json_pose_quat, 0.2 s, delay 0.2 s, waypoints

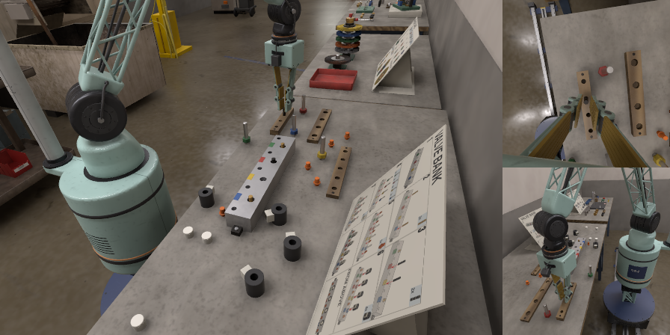R 564 -373 69, 0 0 -100, -26 -97 0, 20. Base. Camera -501 -730 582, 73 36 -59, 40 -92 -7
{"arm": {"position": [0.564, -0.373, 0.069], "rotation": [0.001, -0.991, 0.131, 0.000], "gripper": 0.020}, "base": [0.000, 0.000, 0.000]}

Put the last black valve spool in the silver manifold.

{"arm": {"position": [0.564, -0.373, 0.068], "rotation": [0.001, -0.992, 0.128, 0.001], "gripper": 0.000}}
